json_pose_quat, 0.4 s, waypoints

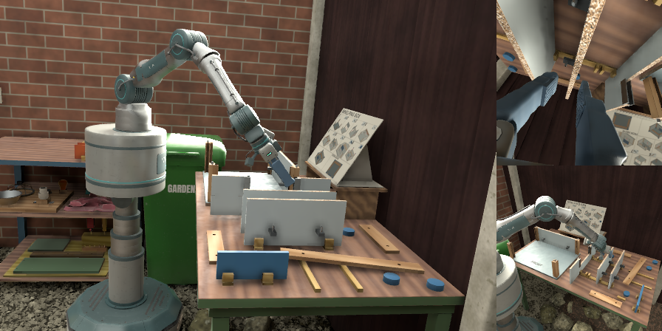R 685 -416 956, 62 11 -78, -17 99 0, 36. Base. Camera 586 -1770 1312, -2 97 -23, 100 4 7
{"arm": {"position": [0.685, -0.416, 0.956], "rotation": [0.331, -0.079, 0.940, 0.028], "gripper": 0.036}, "base": [0.000, 0.000, 0.000]}

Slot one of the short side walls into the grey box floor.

{"arm": {"position": [0.697, -0.417, 0.916], "rotation": [0.333, -0.080, 0.939, 0.028], "gripper": 0.026}}
